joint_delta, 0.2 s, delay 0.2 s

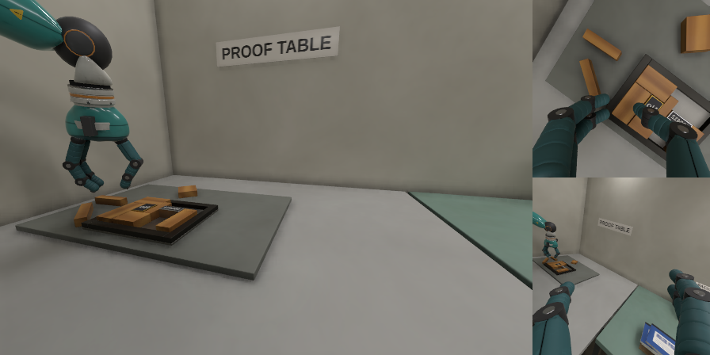R joints 17 62 36 131 116 -57 59, 355 -231 1268, 52 85 -7, 82 -47 33, 126, tips 0 -75 146, 12 74 147, -12 74 147. L joints 75 133 -87 125 -87 69 -16, 219 566 993, 3 20 -98, 89 -44 -7, 32, tips 0 25 146, 12 -24 147, -12 -24 146. Torso joints 486. Base. Head 46 13. Camera 173 67 1095, 68 70 -23, 72 -70 0

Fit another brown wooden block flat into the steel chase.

R500500499500499500500500 L495568457526443457621501t500500500i500500499m500500500 B500500500
